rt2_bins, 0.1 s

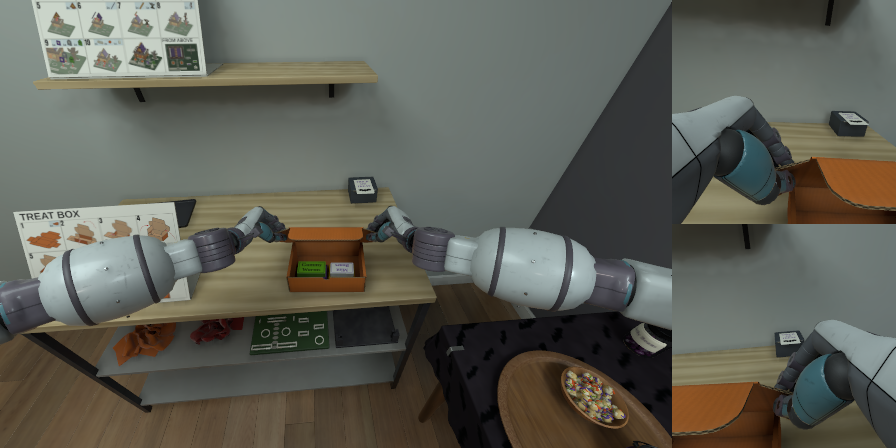R 722 -117 166, 37 53 -76, 92 -29 25, 0, tips 20 45 153, 29 62 154, 5 67 154. L 725 159 165, 37 -54 -76, -93 -28 -25, 0, tips 21 -46 153, 30 -63 154, 6 -68 154. Base. Camera 130 -1 705, 76 -1 -65, -1 -100 0

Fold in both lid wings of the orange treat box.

0 128 129 128 135 130 118 255 128 128 128 128 128 128 128 128 128 128 127 128 122 131 138 255 128 128 128 128 128 128 128 128 128 128 128 128
